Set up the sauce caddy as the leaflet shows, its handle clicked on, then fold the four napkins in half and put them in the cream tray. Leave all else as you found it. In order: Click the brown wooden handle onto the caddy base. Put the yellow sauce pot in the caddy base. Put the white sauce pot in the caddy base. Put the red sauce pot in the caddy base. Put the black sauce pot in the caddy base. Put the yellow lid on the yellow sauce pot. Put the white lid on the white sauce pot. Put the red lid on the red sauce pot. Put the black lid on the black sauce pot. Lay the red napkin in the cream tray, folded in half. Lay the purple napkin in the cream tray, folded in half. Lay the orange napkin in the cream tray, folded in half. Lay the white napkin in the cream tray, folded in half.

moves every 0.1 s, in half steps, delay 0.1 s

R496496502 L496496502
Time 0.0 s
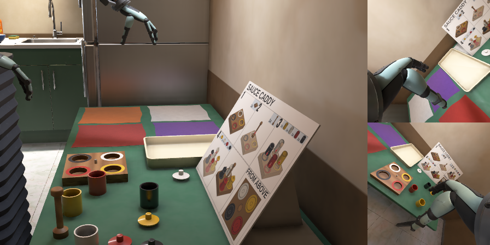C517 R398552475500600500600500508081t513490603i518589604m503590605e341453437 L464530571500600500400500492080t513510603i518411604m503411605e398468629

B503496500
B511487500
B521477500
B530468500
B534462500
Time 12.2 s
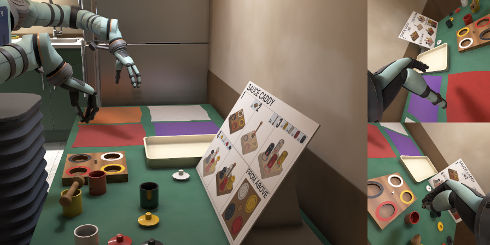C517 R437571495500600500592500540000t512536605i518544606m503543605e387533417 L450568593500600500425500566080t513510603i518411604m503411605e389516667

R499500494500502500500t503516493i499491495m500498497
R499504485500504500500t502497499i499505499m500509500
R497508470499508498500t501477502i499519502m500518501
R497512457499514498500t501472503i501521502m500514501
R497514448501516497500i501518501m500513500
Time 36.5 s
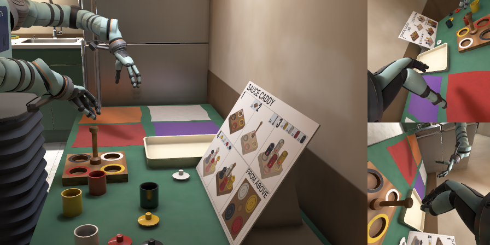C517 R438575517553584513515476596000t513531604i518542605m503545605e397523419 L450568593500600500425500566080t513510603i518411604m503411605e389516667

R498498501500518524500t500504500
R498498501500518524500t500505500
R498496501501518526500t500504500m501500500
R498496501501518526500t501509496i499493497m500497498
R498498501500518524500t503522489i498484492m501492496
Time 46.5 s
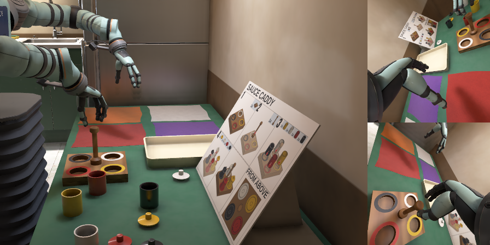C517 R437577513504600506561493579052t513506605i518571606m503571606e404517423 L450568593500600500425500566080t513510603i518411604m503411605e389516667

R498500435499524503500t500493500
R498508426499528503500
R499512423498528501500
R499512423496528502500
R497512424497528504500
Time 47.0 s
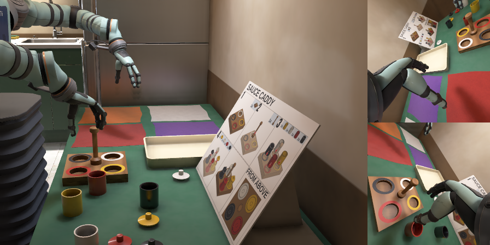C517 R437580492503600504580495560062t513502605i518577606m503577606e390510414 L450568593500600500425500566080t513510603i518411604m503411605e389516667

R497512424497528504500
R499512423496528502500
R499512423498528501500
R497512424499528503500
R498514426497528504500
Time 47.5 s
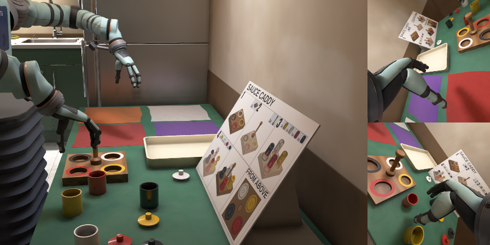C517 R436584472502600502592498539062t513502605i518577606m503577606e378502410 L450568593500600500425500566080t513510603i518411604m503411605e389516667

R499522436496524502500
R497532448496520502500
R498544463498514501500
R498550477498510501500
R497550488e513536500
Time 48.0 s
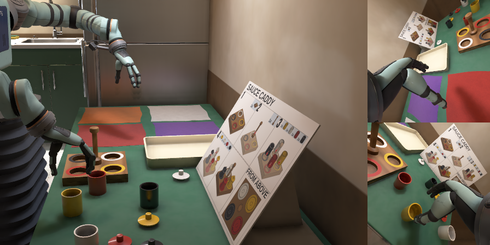C517 R436595459500600500597500523062t513502605i518577606m503577606e376505410 L450568593500600500425500566080t513510603i518411604m503411605e389516667

R498546496
R500538500
R498530501
R496524502
R496518502
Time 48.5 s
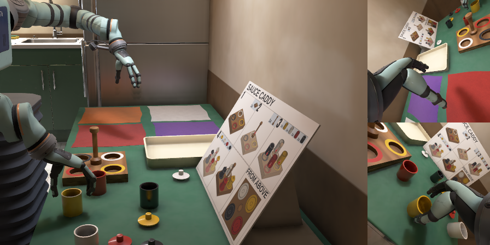C517 R436606459500600500597500523062t513502605i518577606m503577606e378513410 L450568593500600500425500566080t513510603i518411604m503411605e389516667

R498510501
hold
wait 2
Rt500504500i500497500m500495500
hold
Rt500504500
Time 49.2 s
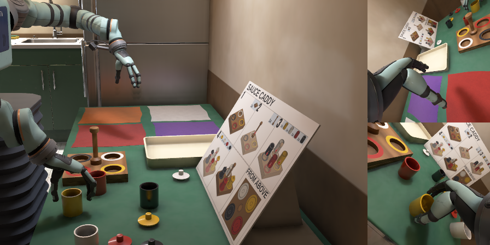C517 R436608459500600500597500523059t513504605i518576606m503575606e378515410 L450568593500600500425500566080t513510603i518411604m503411605e389516667

Rt500504500i500497500m500495500
Rt500504500i500497500m500495500
Rt500504500i500497500m500495500
Rt500504500i500497500m500494500
Rt499504500i500496500m500494500
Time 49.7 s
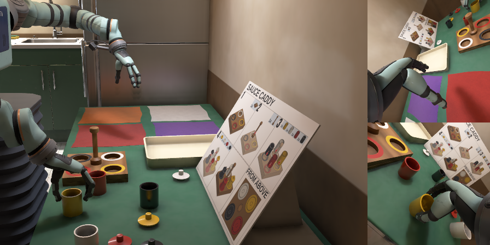C517 R436608459500600500597500523047t513509605i518571606m503567606e378515410 L450568593500600500425500566080t513510603i518411604m503411605e389516667

Rt499499500m500494500
Ri500496500m500497500
Ri500495500m500500499
Ri500495500
Ri500494500
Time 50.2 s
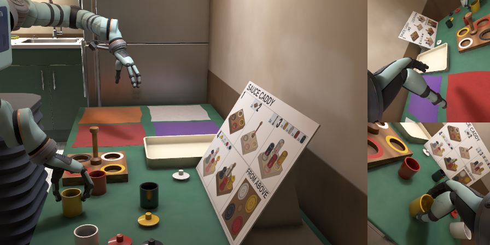C517 R436608459500600500597500523044t512508605i518565606m503564605e378515410 L450568593500600500425500566080t513510603i518411604m503411605e389516667

Ri500494500
Rt500503500i500497499m500499500
Rt501508500i500496499m500498500
Rt501513499i500494499m500496500
Ri500493499
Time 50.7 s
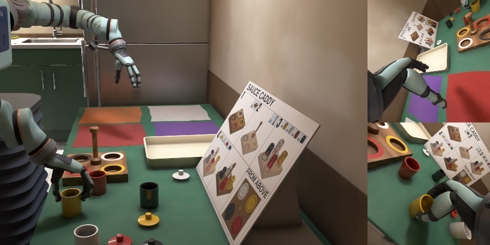C517 R436608459500600500597500523041t512509605i518563606m503563605e378515410 L450568593500600500425500566080t513510603i518411604m503411605e389516667

Rt501512498i499491498m500496499
Rt501512499
hold
hold
R496490502
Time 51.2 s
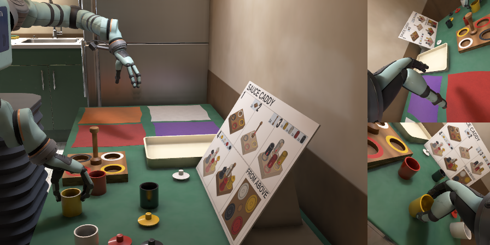C517 R436608459500600500597500523040t513509605i517562605m503562605e378515410 L450568593500600500425500566080t513510603i518411604m503411605e389516667

R498482501
R498474501
R498466501
R498456501
R499450503
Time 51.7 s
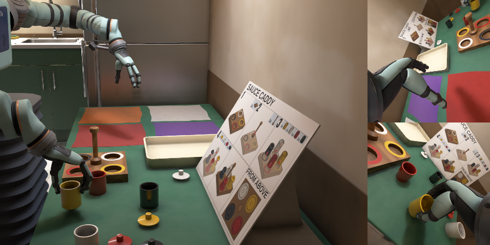C517 R436600459500600500597500523040t513509605i517562605m503562605e377509410 L450568593500600500425500566080t513510603i518411604m503411605e389516667

R500450509
R503452516
R507462530502498499500
R511474541500496500500
R513486551500494500500
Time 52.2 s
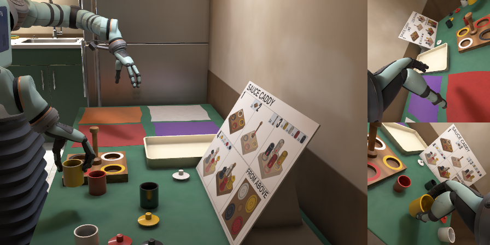C517 R438590465500600500597500524040t513509605i517562605m503562605e378504410 L450568593500600500425500566080t513510603i518411604m503411605e389516667

R516492561500494500500
R518496565500494500500
R518496565502494499500
R518496565502494499500t500512499i500492499e549540523
R517496563500494500500e550536527
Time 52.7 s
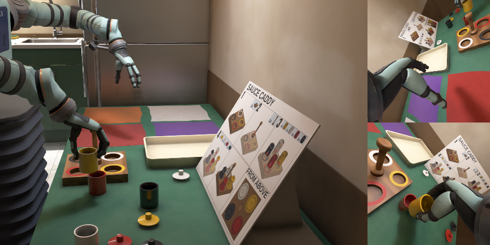C517 R444589482500600500595500530040t513509605i517562605m503562605e390516414 L450568593500600500425500566080t513510603i518411604m503411605e389516667

R517496563500494500500e550536530
R517496563
R518496565499496498500
R517496563499494498500
R514502558502494499500
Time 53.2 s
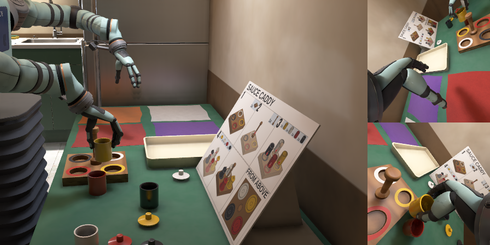C517 R450589502500600500594500535040t512509605i518562606m503562605e403526424 L450568593500600500425500566080t513510603i518411604m503411605e389516667

R512508549502496499500
R507518534
R504528518500498500500
R501530506
R498528501
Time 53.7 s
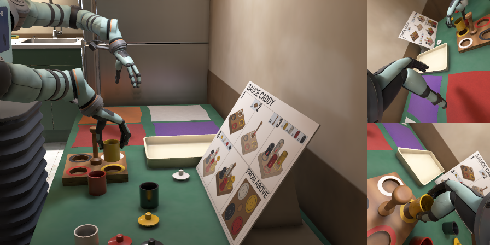C517 R452596508499600500593500537040t512509605i518562606m503562605e408534430 L450568593500600500425500566080t513510603i518411604m503411605e389516667

R497522499
R497514499
R497506499
hold
hold
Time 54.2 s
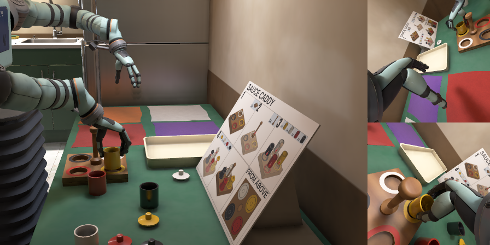C517 R452600508500600500593500537040t512509605i518562606m503562605e407536431 L450568593500600500425500566080t513510603i518411604m503411605e389516667

R500498500
R500500500501500497500
R498502501
R497504499
R497506499
R498506501
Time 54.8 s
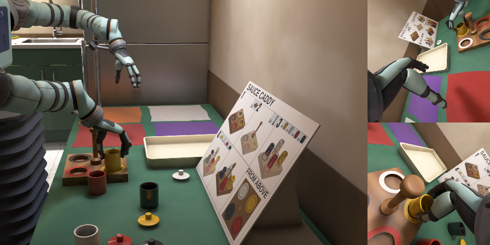C517 R452602508501600501593499537040t512509605i518562606m503562605e407538431 L450568593500600500425500566080t513510603i518411604m503411605e389516667

R500506500
R499506498
R497506499
R497506499e504498505
R498506501e504498505
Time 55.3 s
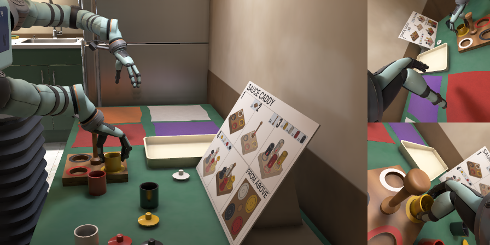C517 R452604508501600501593499537040t512509605i518562606m503562605e407539432 L450568593500600500425500566080t513510603i518411604m503411605e389516667

R498504501e502502504
Re501504502
R497500499
hold
hold
Rt501506500i500496500m500498500
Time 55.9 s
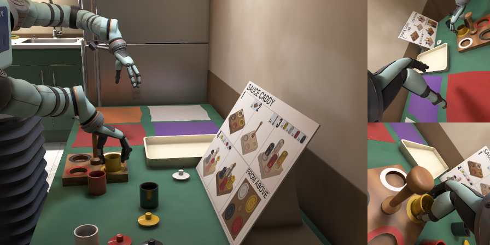C517 R452605508501600501593499537041t512509605i518563606m503562605e407539432 L450568593500600500425500566080t513510603i518411604m503411605e389516667

R497498499t500501500i500500501m500499500
R497496499t500499500i500501500m500501500
R497496499t500498500i500501500m500502500
R497488499t500498500i500502499m500503500
R497478499t500497500i500503500m500503500
R497464499t501493500i500511499m500510500
R499454498t501493500i500512500m500511500
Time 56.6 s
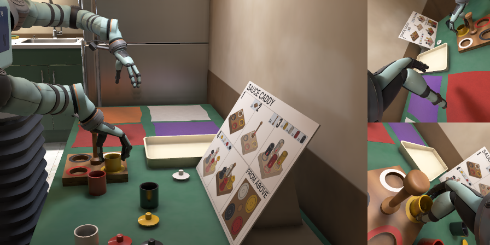C517 R452602508501600501593499537047t511506605i518566606m503566605e407536431 L450568593500600500425500566080t513510603i518411604m503411605e389516667

R499452489500502500500t501496500
R499456474500504500500t501499500i500504500m501505500
R500470449500508500500
R501486428501512502500t500501500
R502496420500512500500
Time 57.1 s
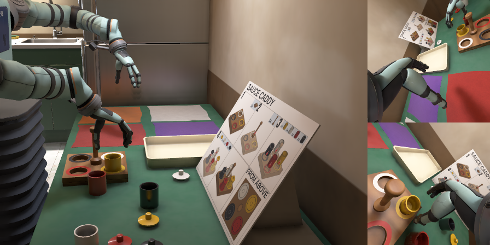C517 R452592500501600501595499532063t513501605i518577606m504577605e402527423 L450568593500600500425500566080t513510603i518411604m503411605e389516667

R501498418498512501500
R501496418498514501500
R501498418500514500500e463458473
R502498420500514500500
R502498420500514500500
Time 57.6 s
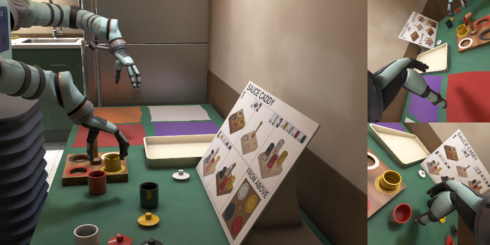C517 R453592477500600501598500520062t512502605i518577606m504577605e391516415 L450568593500600500425500566080t513510603i518411604m503411605e389516667

R501498418500512500500
R501498418498512501500
R501496418498514501500
R499496419500514500500
R500498420499514498500
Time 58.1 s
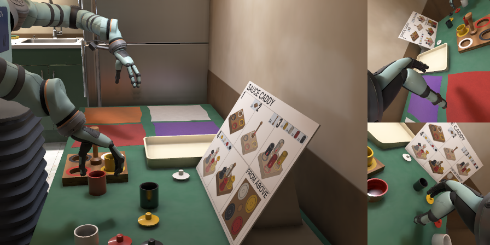C517 R453592454500600501600500507062t512502605i518577606m504577605e381507411 L450568593500600500425500566080t513510603i518411604m503411605e389516667

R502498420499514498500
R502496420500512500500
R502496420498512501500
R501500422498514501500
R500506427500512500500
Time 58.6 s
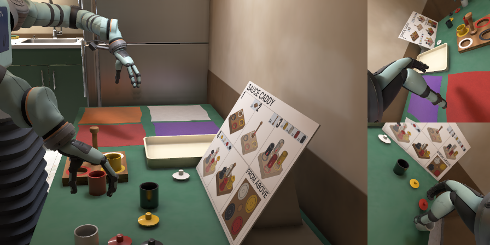C517 R454592429500600501600500493062t512502605i518577606m504577605e377502410 L450568593500600500425500566080t513510603i518411604m503411605e389516667

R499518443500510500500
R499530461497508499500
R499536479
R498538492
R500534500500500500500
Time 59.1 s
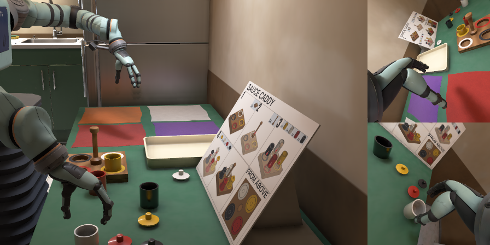C517 R454600419500600500599500488062t512502605i518577606m504577605e378507410 L450568593500600500425500566080t513510603i518411604m503411605e389516667

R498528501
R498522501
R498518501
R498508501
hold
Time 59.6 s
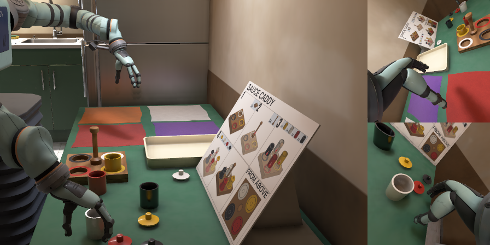C517 R454607419500600500599500488062t512502605i518577606m504577605e379513410 L450568593500600500425500566080t513510603i518411604m503411605e389516667

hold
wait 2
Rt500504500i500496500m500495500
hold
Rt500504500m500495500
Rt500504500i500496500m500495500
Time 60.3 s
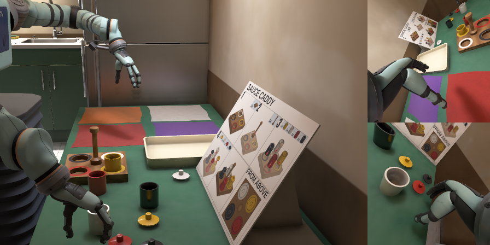C517 R454608419500600500599500488055t513505605i518573606m504572605e379513410 L450568593500600500425500566080t513510603i518411604m503411605e389516667

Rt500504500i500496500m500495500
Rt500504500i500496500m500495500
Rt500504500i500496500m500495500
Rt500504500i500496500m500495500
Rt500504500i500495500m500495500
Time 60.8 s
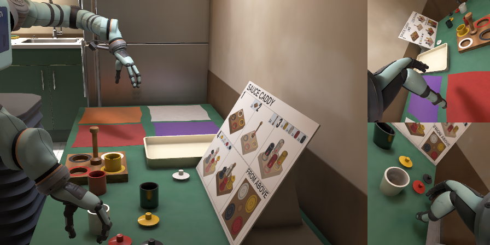C517 R454608419500600500599500488042t513511605i518567606m504564605e379513410 L450568593500600500425500566080t513510603i518411604m503411605e389516667

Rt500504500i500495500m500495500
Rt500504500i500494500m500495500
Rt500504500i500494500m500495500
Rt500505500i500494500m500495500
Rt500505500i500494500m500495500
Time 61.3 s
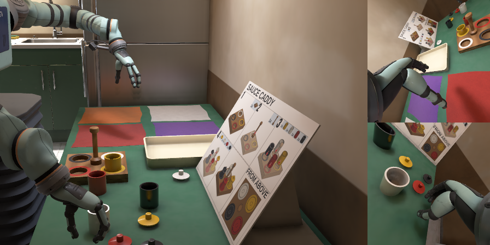C517 R454608419500600500599500488030t513516605i518559606m504558605e379513410 L450568593500600500425500566080t513510603i518411604m503411605e389516667

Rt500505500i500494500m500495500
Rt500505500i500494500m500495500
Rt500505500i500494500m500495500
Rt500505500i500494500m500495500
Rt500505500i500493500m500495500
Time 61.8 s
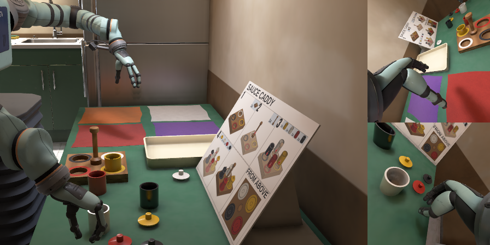C517 R454608419500600500599500488015t513523605i518551606m504550606e379513410 L450568593500600500425500566080t513510603i518411604m503411605e389516667

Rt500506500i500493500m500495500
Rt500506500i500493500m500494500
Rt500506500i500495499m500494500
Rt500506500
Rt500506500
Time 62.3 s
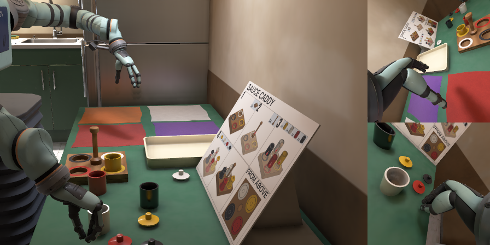C517 R454608419500600500599500488000t513531605i518540605m504542606e379513410 L450568593500600500425500566080t513510603i518411604m503411605e389516667

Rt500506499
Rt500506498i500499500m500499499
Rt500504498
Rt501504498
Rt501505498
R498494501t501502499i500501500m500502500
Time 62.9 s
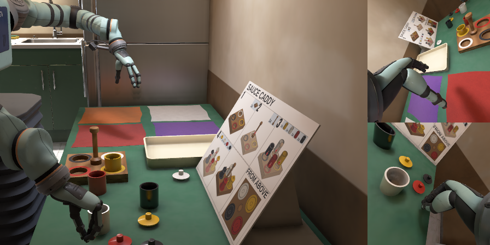C517 R454608419500600500599500488000t512533604i518541605m504541605e379513410 L450568593500600500425500566080t513510603i518411604m503411605e389516667

R498488501t500490501i501514502m499514502
R497480504t500477501i501528502m499523501
R497472504t500473500i500529499m500525500
R499466503
R498466505i499509498m500513499
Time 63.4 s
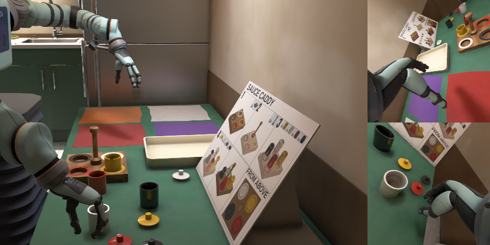C517 R454602419500600500599500488045t513510605i518569606m503566606e378508410 L450568593500600500425500566080t513510603i518411604m503411605e389516667

R499470512
R500476518m500504500
R500482522500498500500
R500486529
R499492536500498500500
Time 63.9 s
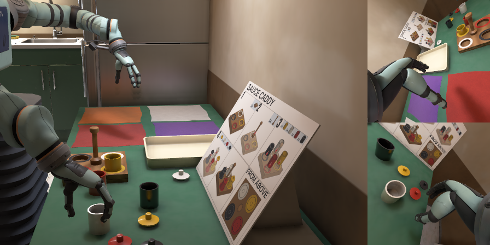C517 R454597423500600500599500489055t513506604i518573605m503573605e377505410 L450568593500600500425500566080t513510603i518411604m503411605e389516667

R498496538e510504502
R500496538500498500500e510506502
R501496539500496500500e512508501
R500500538
R501498535502498499500
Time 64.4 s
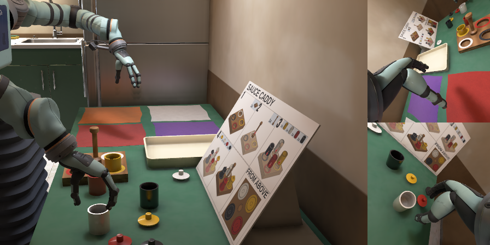C517 R455597434500600500600500491055t513505604i518573605m503573605e380507411 L450568593500600500425500566080t513510603i518411604m503411605e389516667

R499504531
R499510525500498500500
R500514518
R498516510
R497518504
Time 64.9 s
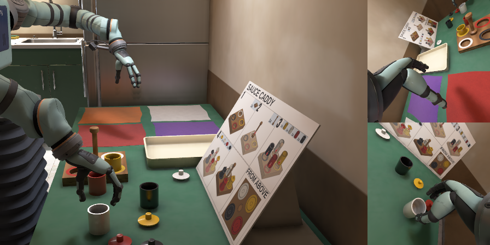C517 R456600440500600500600500492055t513505604i518573605m503573605e382512411 L450568593500600500425500566080t513510603i518411604m503411605e389516667

R498516501
R498516501
R498516501
R498514501
R498512501
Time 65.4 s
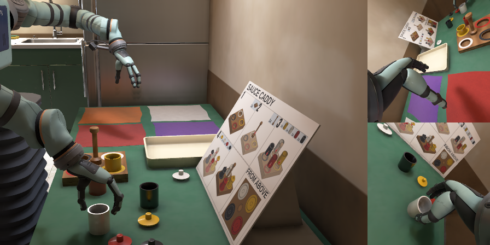C517 R456605441500600501600500492055t513505604i518573605m503573605e383516412 L450568593500600500425500566080t513510603i518411604m503411605e389516667

R498506501
hold
R498498501
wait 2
Rt500506500i500495500m500495500
hold
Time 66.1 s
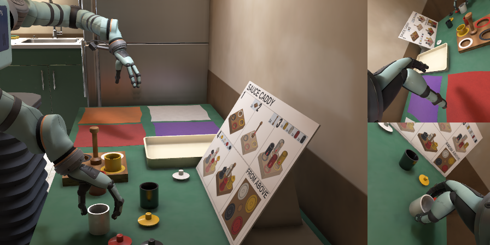C517 R456607441500600500600500492053t513506604i518572605m503572605e383517412 L450568593500600500425500566080t513510603i518411604m503411605e389516667

Rt500506500m500495500
Rt500505500i500495500m500495500
Rt500499500i500495500m500495500
Ri500495500m500495500
Ri500495500m500500499
